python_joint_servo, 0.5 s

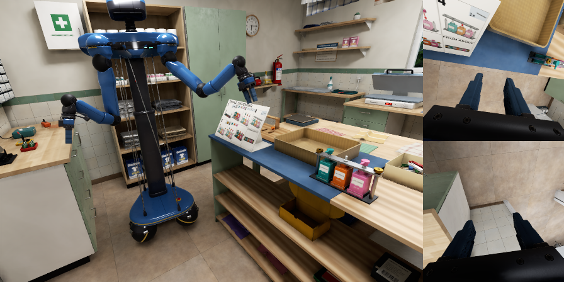R joints 46 -3 134 0 -112 34, 329 -475 178, 22 -23 -95, 96 20 18, 69. L joints 28 49 78 0 -105 -107, 665 520 327, 34 18 -92, 92 16 36, 40. Torso joints 796. Base. Camera 1653 -183 555, -85 37 -36, 42 91 -5
right.servo_j([0.804, -0.052, 2.332, -0.001, -1.952, 0.588])
right.gripper.move(0.069)
left.servo_j([0.488, 0.860, 1.368, 0.000, -1.834, -1.865])
left.gripper.move(0.040)
torso.move(0.796)
base.move(0.000, 0.000, 0.000)

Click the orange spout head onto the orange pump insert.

right.servo_j([0.801, -0.054, 2.334, -0.004, -1.953, 0.590])
left.servo_j([0.490, 0.863, 1.362, 0.002, -1.832, -1.865])
base.move(-0.020, 0.072, 0.015)
